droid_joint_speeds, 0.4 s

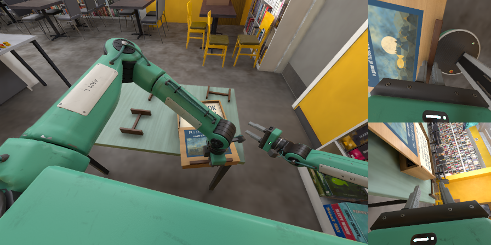R joints 76 65 -116 109 -113 -24 98, 577 -218 109, 60 78 -17, 20 6 98, 45. L joints 95 7 -114 116 85 -66 36, 379 -50 86, -1 0 -100, -96 -29 1, 13. Torso joints 655. Base. Camera 130 14 640, 61 14 -78, 22 -98 0

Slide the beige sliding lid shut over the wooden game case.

[-0.01, -0.01, 0.00, -0.01, 0.00, -0.01, -0.01, 0.59, 0.01, 0.14, -0.03, -0.20, 0.07, 0.03, -0.36, 1.00, 0.007, 0.000, 0.000, 0.000]
